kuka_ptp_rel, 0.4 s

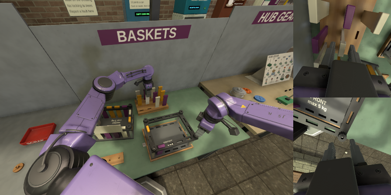R joints 125 31 55 108 92 82 144, 462 -109 1021, -1 -1 -100, 97 -25 0, 38. L joints 97 27 61 46 -38 -93 -6, 659 296 954, -2 -2 -100, -74 -67 3, 34. Torso joints 791. Base. Camera 123 36 1509, 63 31 -71, 45 -90 0

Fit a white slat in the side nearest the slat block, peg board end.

L: PTP_REL {A1 0.27, A2 0.01, A3 0.01, A4 0.04, A5 0.24, A6 -0.36, A7 0.15}
L: GRIP(0.0)
